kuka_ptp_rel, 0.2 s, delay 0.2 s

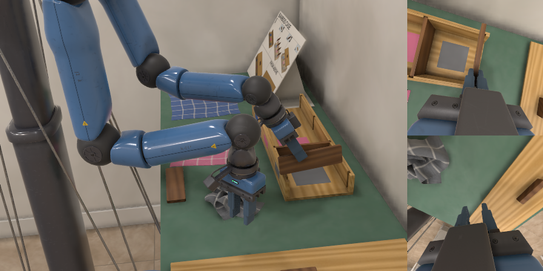R joints 12 -6 108 3 -105 -55, 383 -268 113, -4 5 -100, 69 -72 -6, 31. L joints -34 17 78 -15 -69 40, 570 -54 129, 50 -5 -86, 4 -100 8, 9. Torso joints 805. Base. Camera 280 -1188 825, 3 88 -47, 100 -7 -7

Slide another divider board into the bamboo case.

R: PTP_REL {A1 0.47, A2 -0.07, A3 -0.02, A4 -0.32, A5 0.31, A6 -0.98}
L: PTP_REL {A1 -0.05, A2 0.97, A3 -1.47, A4 -0.05, A5 0.22, A6 -0.31}
L: GRIP(0.1)
